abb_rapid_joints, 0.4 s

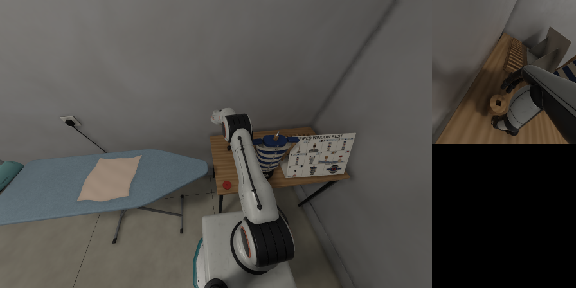R joints -3 68 61 -63 73 107, 774 -101 60, 9 -1 -100, -13 -99 0, 82, tips 21 15 177, 34 118 178, 9 118 178, -14 57 94, -30 56 84. Torso joints 578. Base. Camera 20 147 920, 64 -8 -77, -13 -99 0
MoveAbsJ [-3.0,67.7,61.1,-63.3,72.9,106.7], vmax, fine, tool0;
g_MoveTo 82.0;
Set_thumb [21.3,14.8,176.9];
Set_index [33.9,118.1,178.2];
Set_middle [8.9,118.2,178.2];
Set_ring [-14.2,57.2,93.8];
Set_little [-30.1,55.7,84.3];
Set_torso [578.1];
Set_base [0.0,0.0,0.0];

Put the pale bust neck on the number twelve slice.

MoveAbsJ [-3.0,71.2,58.6,-63.4,71.9,107.7], vmax, fine, tool0;
g_MoveTo 81.6;
Set_thumb [21.4,14.9,176.9];
Set_index [33.9,118.5,178.2];
Set_middle [8.8,118.4,178.2];
Set_ring [-14.3,56.7,93.7];
Set_little [-29.7,55.8,84.3];
Set_base [0.0,0.1,0.0];
